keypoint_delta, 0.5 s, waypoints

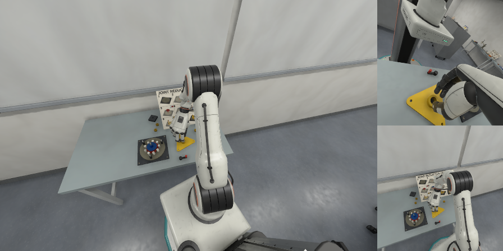R -39 745 505, 0 100 -1, -38 -1 -92, 20, tips 21 46 177, 34 87 178, 8 87 178, -14 57 94, -30 55 85. Camera 804, 0 77 64, 100 0 0

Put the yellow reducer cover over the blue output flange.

R500531498511500531488500474t500486500i500515500m501516500r500500500l500500500
